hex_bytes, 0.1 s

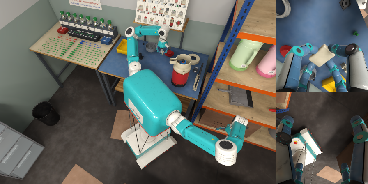R 553 1197 425, 1 100 -1, -63 0 -77, 126, tips 0 -72 124, 72 0 123, 0 73 123, -73 0 123. L 140 1016 1096, -1 100 0, -25 0 -97, 37, tips 0 24 122, 19 0 122, 0 -26 122, -18 0 122. Base. Camera 2019, -5 82 56, 100 6 0

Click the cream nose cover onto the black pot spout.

8008008008008008000008008008008008008008008008008008008008628A0724802804A36D23800800800800800800800800800800800800800800800
